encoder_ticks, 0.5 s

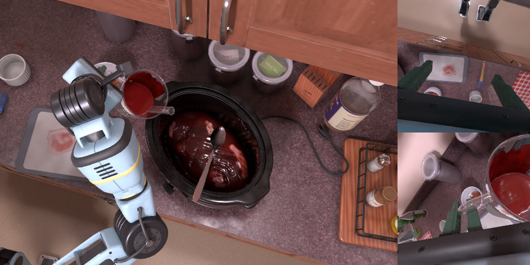R joints 102 41 -36 95 -115 101 67, 604 -285 327, 63 18 -76, -33 -82 -47, 12. L joints 150 2 -75 89 129 -103 97, 294 -59 371, 0 0 -100, 0 100 0, 110. Torso joints 450. Camera 285 -601 1108, 30 9 -95, 28 -96 -1
3211,2516,1634,3126,736,3194,2812,12,3750,2075,1194,3066,3519,872,3153,110,450

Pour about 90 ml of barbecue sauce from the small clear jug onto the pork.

3164,2603,1734,3111,835,3156,2778,0,3750,2076,1194,3067,3519,872,3153,110,450
